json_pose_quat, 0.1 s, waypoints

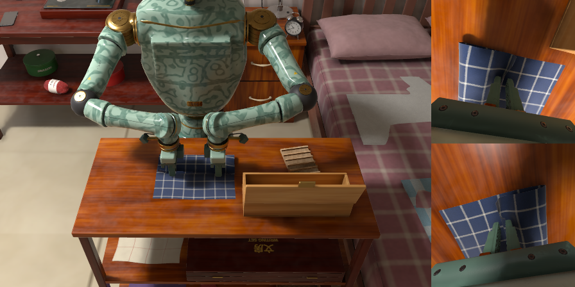R 464 -62 18, -1 0 -100, -100 2 1, 12. L 465 95 19, 1 1 -100, 100 0 1, 12. Base. Camera 1443 115 1090, -72 -2 -69, -2 100 -1
{"right": {"position": [0.464, -0.062, 0.018], "rotation": [0.002, 0.699, -0.715, -0.005], "gripper": 0.012}, "left": {"position": [0.465, 0.095, 0.019], "rotation": [0.001, 0.709, 0.705, 0.005], "gripper": 0.012}, "base": [0.000, 0.000, 0.000]}

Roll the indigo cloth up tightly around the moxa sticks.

{"right": {"position": [0.464, -0.062, 0.035], "rotation": [0.003, 0.699, -0.715, 0.001]}, "left": {"position": [0.466, 0.095, 0.036], "rotation": [0.002, 0.709, 0.706, 0.002]}}
